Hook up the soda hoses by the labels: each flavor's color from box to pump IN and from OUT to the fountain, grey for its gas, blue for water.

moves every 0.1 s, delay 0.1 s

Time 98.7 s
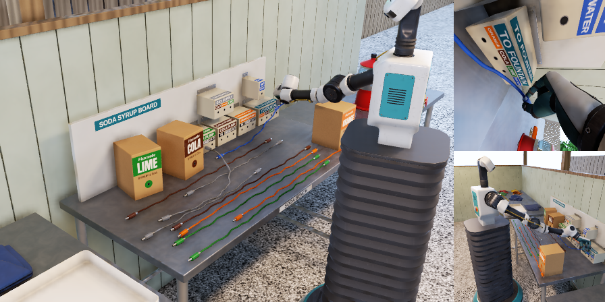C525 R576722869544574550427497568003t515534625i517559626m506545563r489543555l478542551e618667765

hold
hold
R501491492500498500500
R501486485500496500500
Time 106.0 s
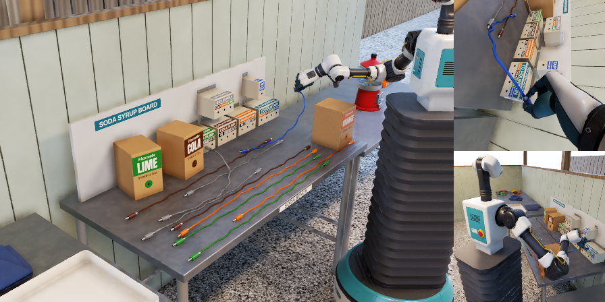C525 R590708867463574556417500445003t514535624i515560626m506545563r489543555l478542551e705678856

R476529504500483500500t502517494i503481493
R479531504500484500500t502520493i504479491
R483533503500486500500t503522492i505476490
R489534501500491500500t503525490i505474488
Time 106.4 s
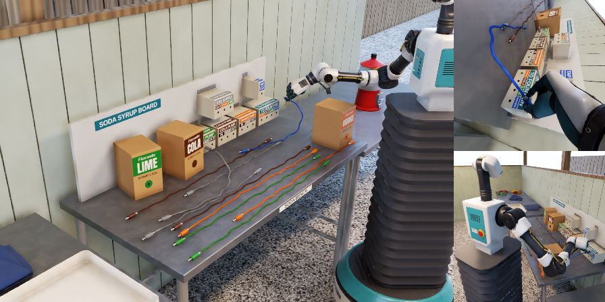C525 R580720869452574546430500428003t514535624i516560626m506545563r489543555l478542551e697682851

R495533500t504528488i506472487
R499527500t503526489i505473488
R499520500t502518494i503481493
R500514499t502515495i503484494
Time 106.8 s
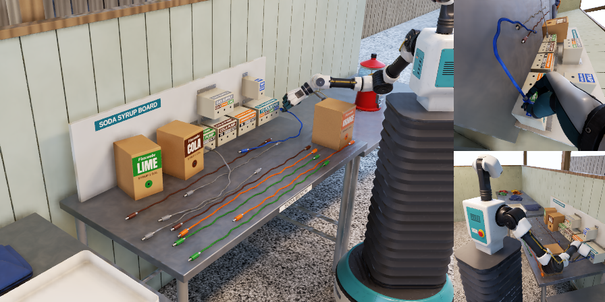C525 R577735869448575542436499423002t514535624i516559626m506545563r489543555l478542551e690687844

R500511499t502514496i503485495
R500505499
hold
hold
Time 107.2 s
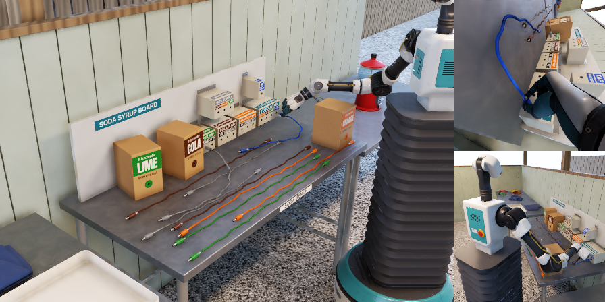C525 R576740870449575542436500423003t514534624i517559626m506545563r489543555l478542551e689688843

hold
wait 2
R501497499
hold
hold
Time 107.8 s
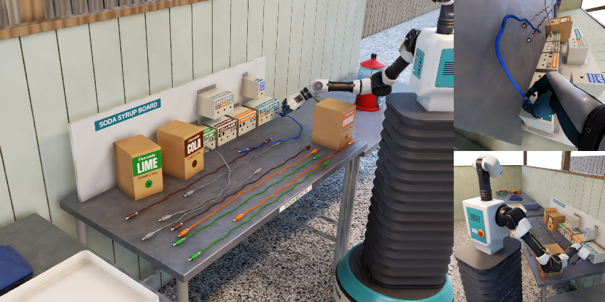C525 R576740870449575542436500423003t514534624i517559626m506545563r489543555l478542551e689688843

R501498499t503515495
hold
R500498500
R498498502499501498500
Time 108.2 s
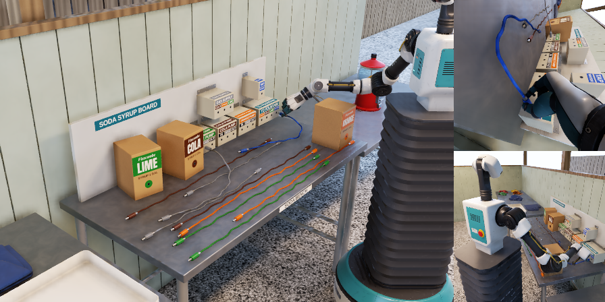C525 R576740870449575542436500423003t514534624i517560626m506545563r489543555l478542551e689688843

R497498504497502496500
R497498503
R497497502499501499500
R498498501
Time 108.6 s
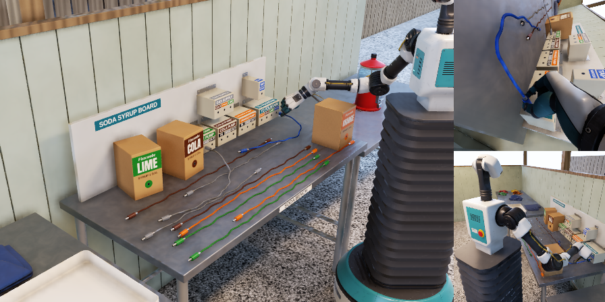C525 R575740871452578541435500424003t514534624i517560626m506545563r489543555l478542551e686687843

R498498501
R499498501
hold
R500498500t504514495
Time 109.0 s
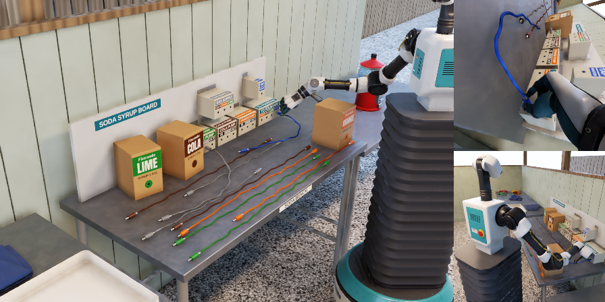C525 R574740872452578541434500424003t514534624i517560626m506545563r489543555l478542551e684686843

hold
hold
hold
R500498499500499500500
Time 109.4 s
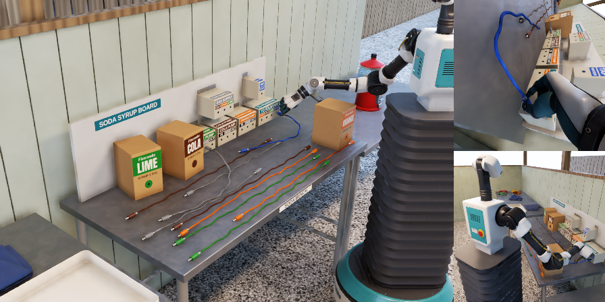C525 R574740872452578541435500424003t515534624i517560626m506545563r489543555l478542551e684686843

R499498500500497500500
R498497500500496500500
R497497501500496500500t502516495i501484494
R497497502501496500500t502519493i502481492
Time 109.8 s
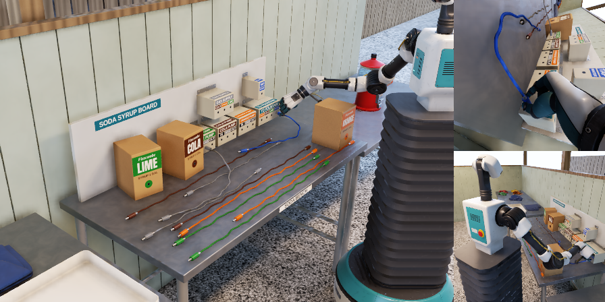C525 R573739872451578539438500422003t517534624i517560626m506545563r489543555l478542551e682685843

R496497503501497500500t501522492i503478491
R495497504t501524491i504476490
R495498504500499501500t500527489i504474488
Rt500530487i504471486
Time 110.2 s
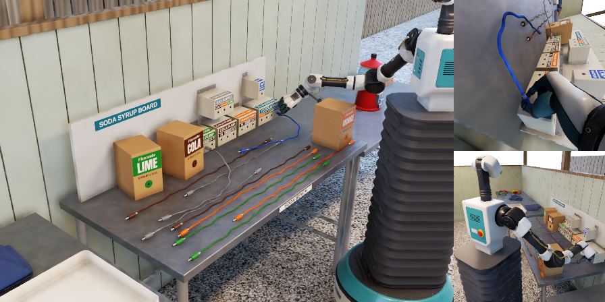C525 R572739873449578537441500419002t518535624i518559626m506545563r489543555l478542551e680684844

Rt500529487
R498497501501500500500
hold
hold
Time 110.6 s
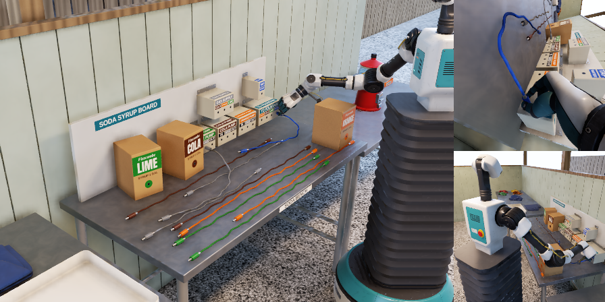C525 R572740873449578537441500419002t518535624i516559626m506545563r489543555l478542551e680684844

hold
R496497503501499501500t501532485i507467483
R495497504t501534483i507465481
R494496504500499501500
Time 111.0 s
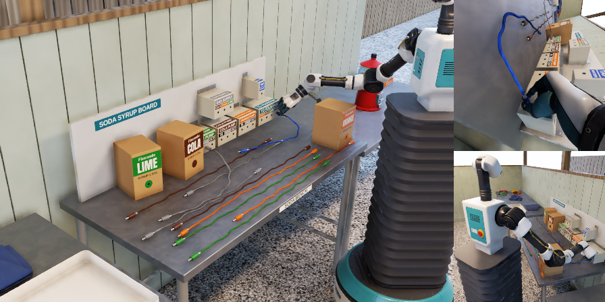C525 R572740873449578536442500418002t518535624i516559626m506545563r489543555l478542551e679683844

R494496505t499534483
R494497505501499500500
Ri507464480
Rt501534483
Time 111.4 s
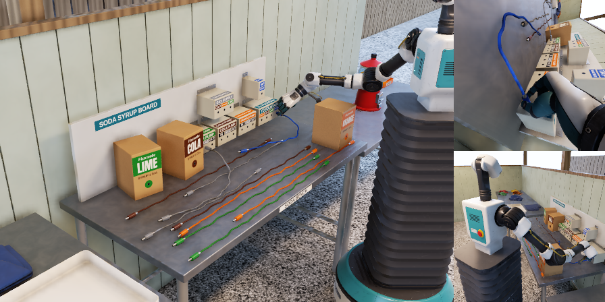C525 R572740873449579535444500417001t519536624i516559626m506545563r489543555l478542551e677682844

hold
R495497504
R499499501
R502501499501501501500
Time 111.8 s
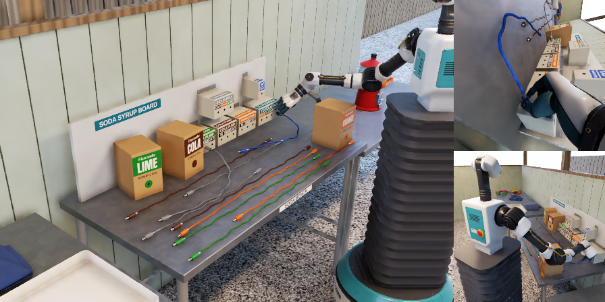C525 R572739873449578535444500417001t520536624i516559626m506545563r489543555l478542551e678683844

R502501499
hold
hold
R500498499
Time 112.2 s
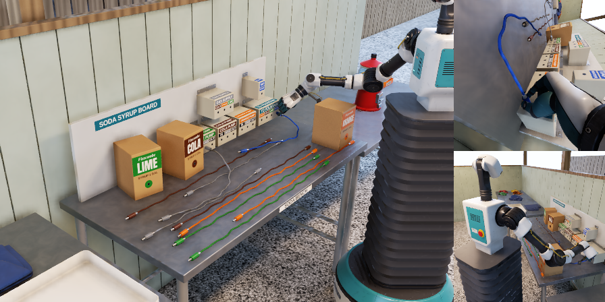C525 R572740873448578535443500418001t518536624i516559626m506545563r489543555l478542551e679683844

hold
hold
hold
R501498499
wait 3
Rt501525489i505474488
Rt500508498i501492498
Rt500499500i500501500
Rt500497500i500503500
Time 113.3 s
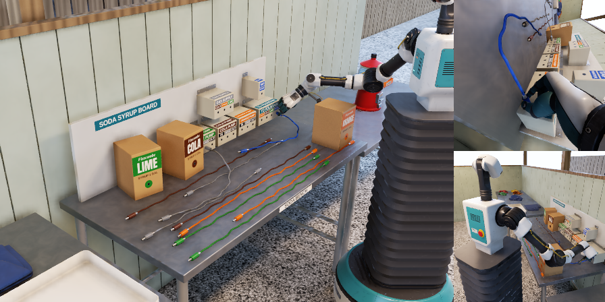C525 R572740873448578536443500418003t518535624i515560626m506545563r489543555l478542551e679683844

Rt500495499i500505499m500500501
Rt498495500m500500502r500499502l500500503
Rm500499507r500498506l500499504
Rt498499500i499500500m500499505r501496506l501497506
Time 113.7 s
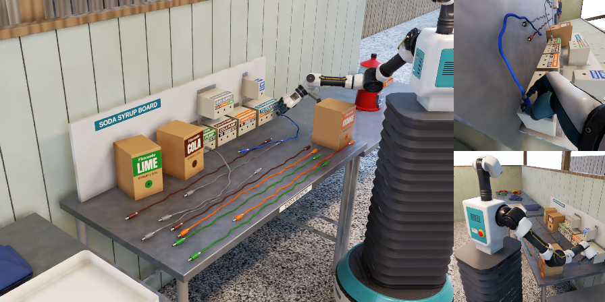C525 R572740873448578536443500418010t517530624i515565625m507545564r490543557l478542552e679683844

R501498498m500499507r500498506l501499503
R505499495500503500500i500499500m500500505r500500504
R509500492500505500500t499500500i500499500m500500505r500501503l500500502
R511499491500506500500r500500502
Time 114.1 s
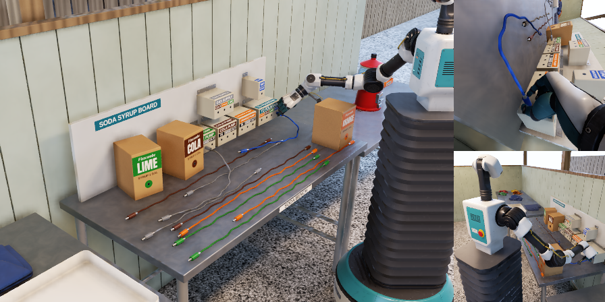C525 R573740872449578537441500419010t516529624i515565625m507543572r490540564l478541556e683685844

R509498491500505501500r500500502
R505498494500503501500
Rr500500501l501500501
hold
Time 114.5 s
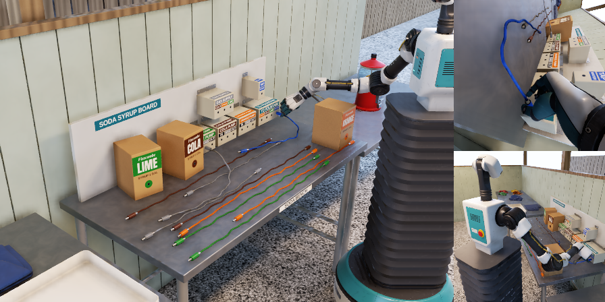C525 R576740870451578540436499423010t515529624i515565625m507543574r490540566l478540558e687687843

hold
Rt500504500i501495500l500499501
R501497498
Rt500504500i501495500
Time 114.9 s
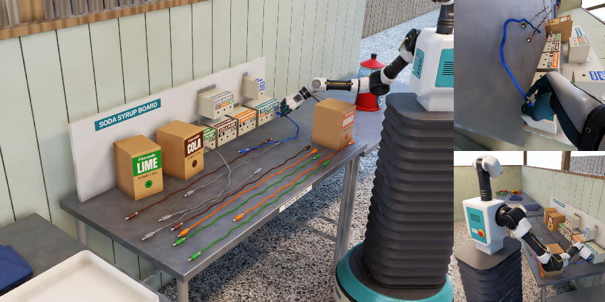C525 R576740870451578540436499423007t515531624i516562626m507543574r490540566l479539559e687687843

Rt500503500i500495500
Rt500503500i500495500
Rt500503500i500495500
Rt500504500i501494500
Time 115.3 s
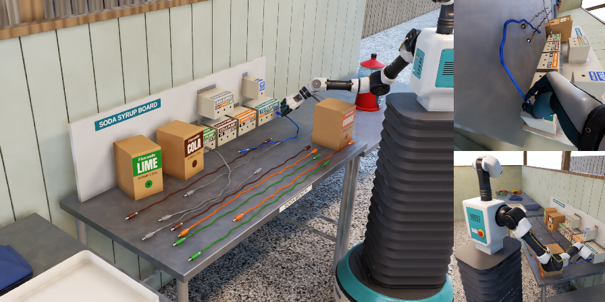C525 R576740870451578540436499423000t515535624i516557626m507543574r490540566l478539560e687687843

Ri500500499
Rt500504499i501494498
Rt500510497i502488496m500500498r500500497l501501498
Rt501515495i503482494m500500497
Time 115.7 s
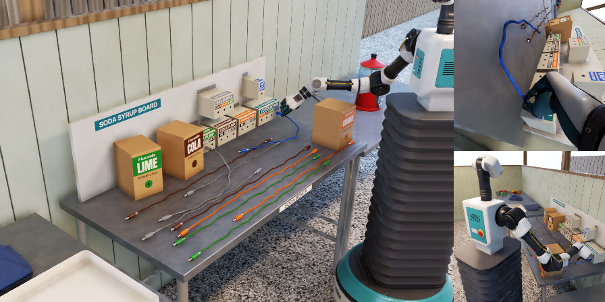C525 R576740870451578540436499423000t515536624i516556626m507544574r490540566l478539560e687687843

Rm500500497r500500497l501500497
Rm500500497r500500497l501500498
Rm500500497r500500497l500500498
Rm500500497r500500497l500500498
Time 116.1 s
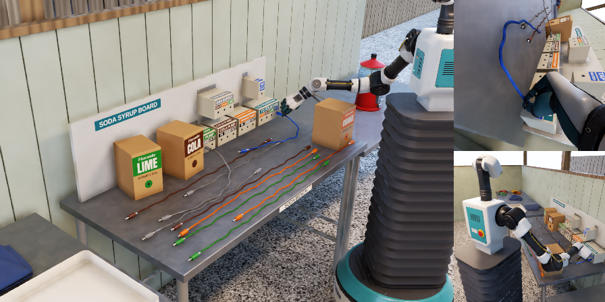C525 R576740870451578540436499423000t515536625i516554626m507544570r490540562l479540556e687687843

Ri503484494m500500497r500500497l500500498
hold
Rt501516495m500500497r500501497l500501498
R500497499
R500496499i502483493m500500497l500501498
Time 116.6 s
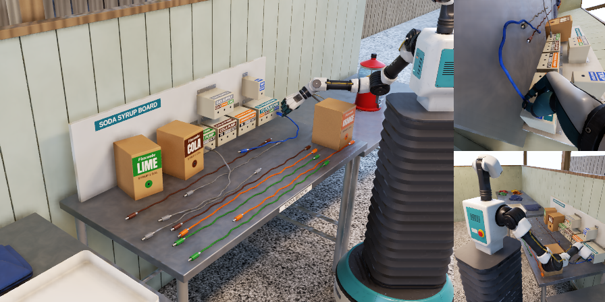C525 R576740870451578540436499423000t516536625i517554626m507544566r490541558l479540553e687687843

R499496501
R497497502m500501498r500501499l500501498
R496496503501500500500
R495496503
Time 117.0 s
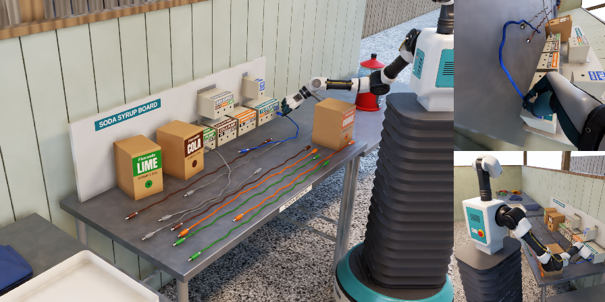C525 R576740870452578539436499423000t516536625i516554626m507544563r490541557l478541551e686686843

Rr499501499
R495497503
hold
hold
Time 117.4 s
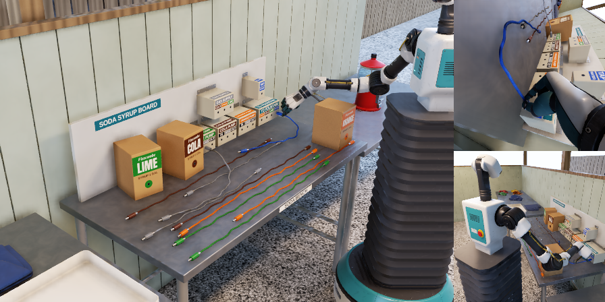C525 R576739870452578539436500423000t516536625i517554626m507545563r490542556l478542551e686686843

R492495503
R490494504
R489494506
R490496506t497515495i502486495r500501500
